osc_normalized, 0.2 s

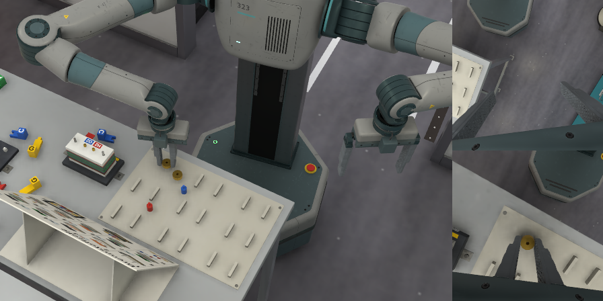R 453 -166 876, 0 0 -100, -18 98 0, 27. L 449 361 1092, 0 0 -100, -39 92 0, 128. Base. Camera 1326 264 2279, -56 -17 -81, -31 95 2

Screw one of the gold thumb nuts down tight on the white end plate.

[-0.001, 0.000, 0.055, 0.000, 0.000, 0.000, 0.69, 0.000, 0.000, 0.000, 0.000, 0.000, 0.000, -1.00, 0.000, 0.000, 0.000]
